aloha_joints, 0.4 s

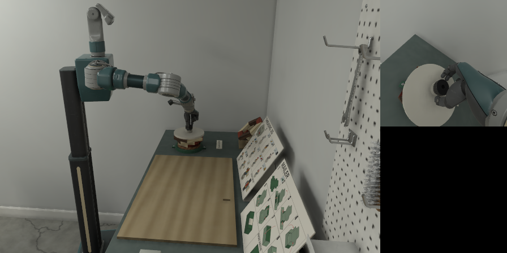R joints 86 17 -115 87 84 -27 3, 525 124 1003, 1 0 -100, 33 94 0, 53, tips 15 13 124, 23 81 125, 6 80 125, -10 40 66, -21 39 59. Torso joints 871. Base. Camera 321 -1610 1648, 11 93 -35, 99 -12 0
[1.505, 0.290, -2.005, 1.518, 1.472, -0.468, 0.057, 0.55, 0.015, 0.013, 0.124, 0.023, 0.081, 0.125, 0.006, 0.080, 0.125, -0.010, 0.040, 0.066, -0.021, 0.039, 0.059, 0.871, 0.000, 0.000, 0.000]

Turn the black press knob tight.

[1.268, 0.269, -1.623, 1.286, 1.817, -0.890, -0.895, 0.55, 0.015, 0.012, 0.124, 0.023, 0.080, 0.125, 0.006, 0.080, 0.125, -0.010, 0.040, 0.066, -0.021, 0.039, 0.059, 0.870, 0.000, 0.000, 0.000]
